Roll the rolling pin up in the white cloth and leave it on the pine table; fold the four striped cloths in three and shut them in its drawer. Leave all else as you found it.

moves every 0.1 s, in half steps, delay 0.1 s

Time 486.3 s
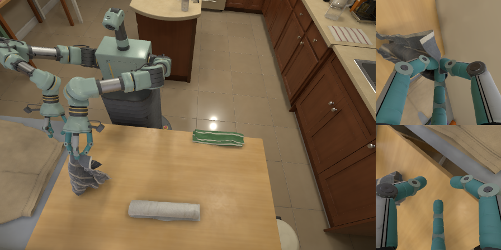C555 R358710380496581441506559581043t500471647i526515646m474515647e302650452 L413671333495570428524431432001t500509644i508497643m492498644e475642413

L534416522494518481500
L534418524494518481500
L534418524496518481500
L532418524496518483500
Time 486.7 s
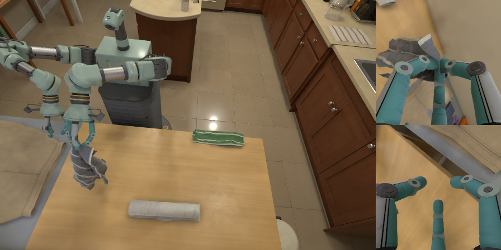C555 R358710380496581441506559581043t500471647i526515646m474515647e302650452 L419657337495568427508427432001t500509644i508497643m492498644e479633419

L528428519496516485500
L522444517497512488500
L517464512497508492500
hold
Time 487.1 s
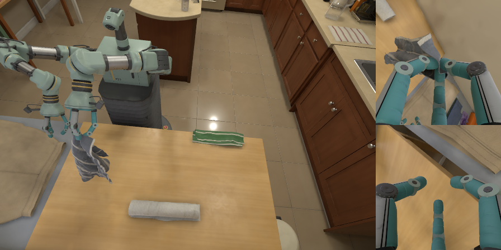C555 R358710380496581441506559581043t500471647i526515646m474515647e302650452 L423646340495567426497426433001t500509644i508498643m492498644e480629423

hold
hold
hold
hold
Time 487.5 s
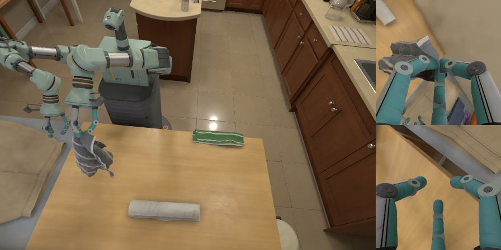C555 R358710380496581441506559581043t500471647i526515646m474515647e302650452 L423645340495567426495425434001t500509644i508498643m492498644e481628423

hold
hold
hold
hold
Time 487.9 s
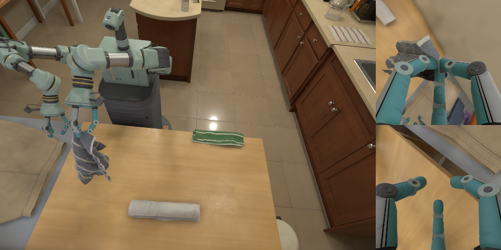C555 R358710380496581441506559581043t500471647i526515646m474515647e302650452 L423645340495567426495425434001t500509644i508498643m492498644e481628423

hold
hold
hold
hold
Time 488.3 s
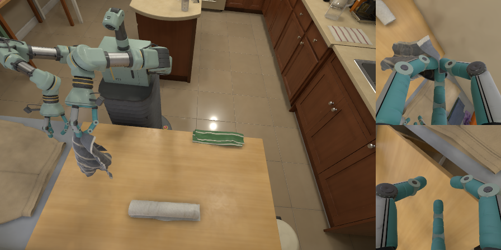C555 R358710380496581441506559581043t500471647i526515646m474515647e302650452 L423645340495567426495425434001t500509644i508498643m492498644e481628423

hold
hold
hold
hold
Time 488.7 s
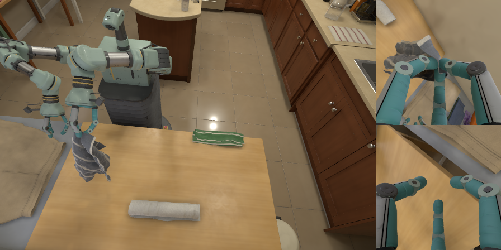C555 R358710380496581441506559581043t500471647i526515646m474515647e302650452 L423645340495567426495425434001t500509644i508498643m492498644e481628423

hold
hold
hold
hold
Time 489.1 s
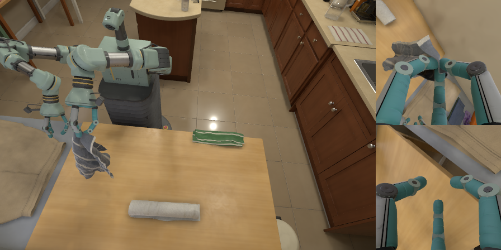C555 R358710380496581441506559581043t500471647i526515646m474515647e302650452 L423645340495567426495425434001t500509644i508498643m492498644e481628423

hold
hold
hold
hold
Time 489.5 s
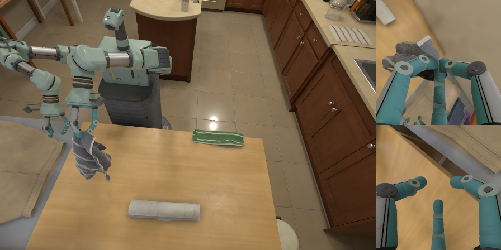C555 R358710380496581441506559581043t500471647i526515646m474515647e302650452 L423645340495567426495425434001t500509644i508498643m492498644e481628423

hold
hold
hold
hold
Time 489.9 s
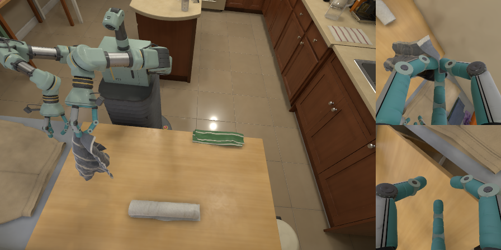C555 R358710380496581441506559581043t500471647i526515646m474515647e302650452 L423645340495567426495425434001t500509644i508498643m492498644e481628423

hold
hold
hold
hold
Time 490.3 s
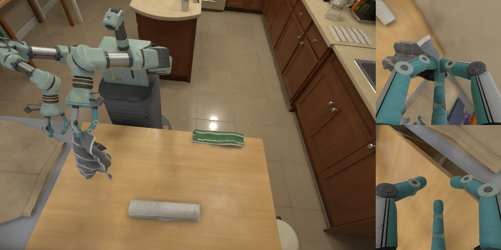C555 R358710380496581441506559581043t500471647i526515646m474515647e302650452 L423645340495567426495425434001t500509644i508498643m492498644e481628423

hold
hold
hold
hold
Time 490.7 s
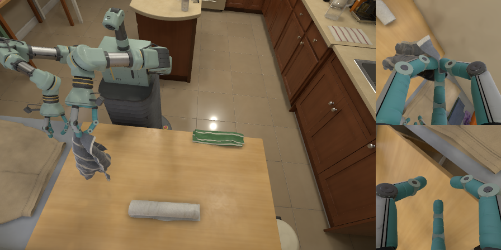C555 R358710380496581441506559581043t500471647i526515646m474515647e302650452 L423645340495567426495425434001t500509644i508498643m492498644e481628423

hold
hold
hold
hold
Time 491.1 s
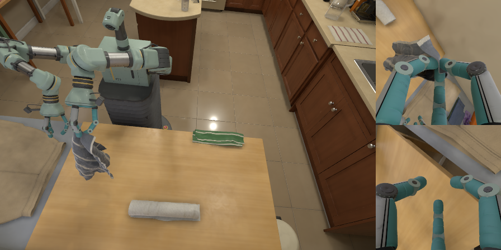C555 R358710380496581441506559581043t500471647i526515646m474515647e302650452 L423645340495567426495425434001t500509644i508498643m492498644e481628423

hold
hold
hold
hold
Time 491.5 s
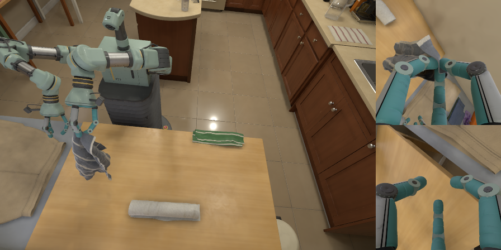C555 R358710380496581441506559581043t500471647i526515646m474515647e302650452 L423645340495567426495425434001t500509644i508498643m492498644e481628423

hold
hold
hold
hold
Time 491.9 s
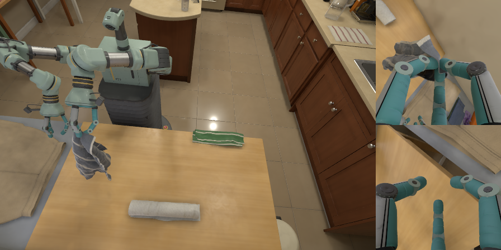C555 R358710380496581441506559581043t500471647i526515646m474515647e302650452 L423645340495567426495425434001t500509644i508498643m492498644e481628423

hold
hold
hold
R510492503496504496500
R517488506493508489500
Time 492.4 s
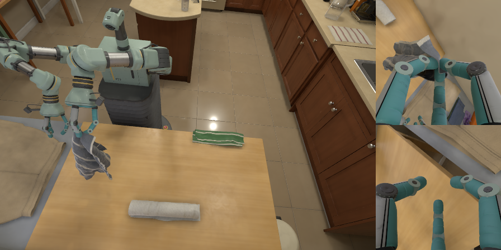C555 R358710380496581441507559581043t500471647i526515646m474515647e302650452 L423645340495567426495425434001t500509644i508498643m492498644e481628423

R531482510490514481500
R541476511487518474500
R549472510483522472500
R553470510483524470500
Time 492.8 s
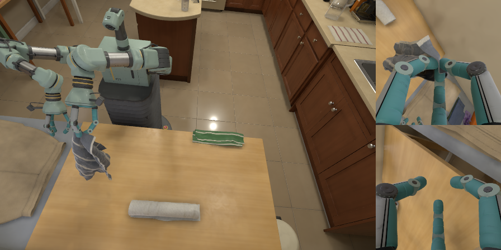C555 R363708381499578438518562577043t500471647i526515646m474515647e302651452 L423645340495567426495425434001t500509644i508498643m492498644e481628423

R557470508483524468500
R560468507483524468500
R560468505481524468500 L502498502
R560466503481524468500e532488469
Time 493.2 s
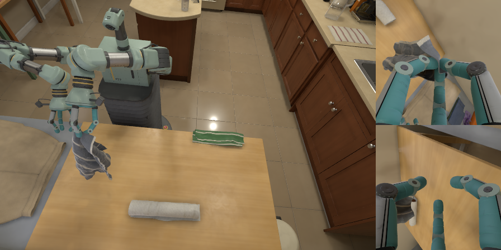C555 R372703382503571430541563566043t500470647i526515646m474515647e305650448 L423645340495567426495425434001t500509644i508498643m492498644e481628423

R562466503481524468500
R564464501481524468500
R566464501483524468500
R566464499483524468500
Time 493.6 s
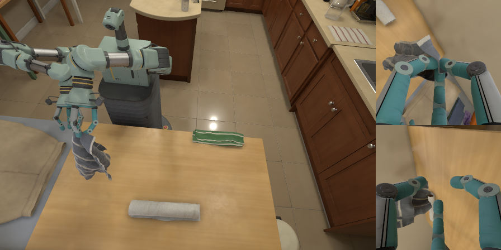C555 R382697381506563422559560553043t500470647i526515646m474515647e311648442 L423645340495567426495425434001t500509644i508498643m492498644e481628423

R566462499483524468500
R569462498481524468500
R569460496481524468500
R571460494481524468500e575476460
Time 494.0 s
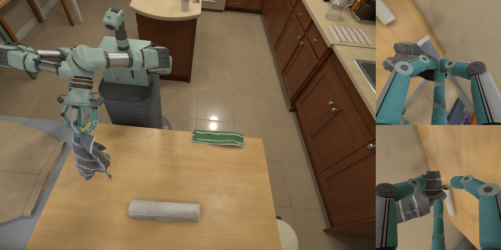C555 R392692381505555416575553539043t500470647i526515646m474515647e321645436 L423645340495567426495425434001t500509644i508498643m492498644e481628423

R573458492481524468500e581474463
R576456490481524468500e586472465
R578456489483524468500
R578454487483524468500
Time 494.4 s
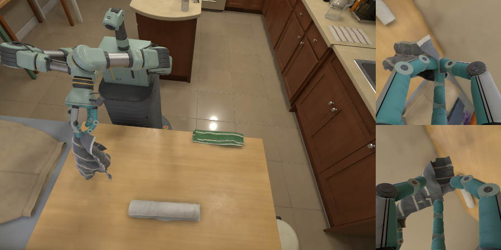C555 R402686379503547412587543526043t500470647i526515646m474515647e331641432 L423645340495567426495425434001t500509644i508498643m492498644e481629423

R580454485483524468500
R581452481481524468500
R583452479481524470500
R583452479481522470500e602482487
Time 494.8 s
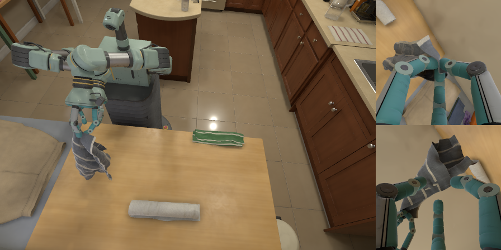C555 R414679376499539408595529511043t500470647i526515646m474515647e346637428 L423645340495567426495425434001t500509644i508498643m492498644e481628423

R572456482485520474500e589482494
R558464486486516478500e573486498
R535476492e544492499
hold
